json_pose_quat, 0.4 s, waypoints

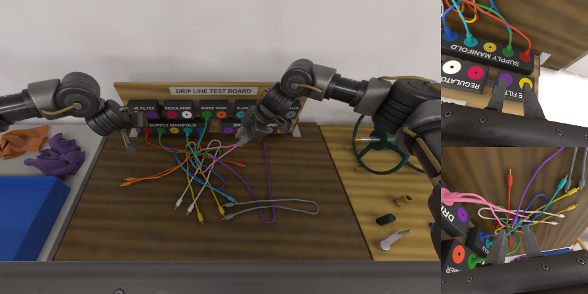R 549 -70 178, -2 47 -88, -100 -5 0, 28. L 597 294 216, 64 4 -77, -6 100 0, 28. Base. Head 0 54. Camera 123 0 723, 58 0 -81, 0 -100 0
{"right": {"position": [0.549, -0.070, 0.178], "rotation": [0.167, -0.704, 0.668, 0.175], "gripper": 0.028}, "left": {"position": [0.597, 0.294, 0.216], "rotation": [0.342, -0.029, 0.939, 0.012], "gripper": 0.028}, "base": [0.000, 0.000, 0.000], "head": [-0.001, 0.948]}

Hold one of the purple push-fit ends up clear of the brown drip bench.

{"right": {"position": [0.537, -0.022, 0.173], "rotation": [0.279, -0.535, 0.775, 0.190]}}
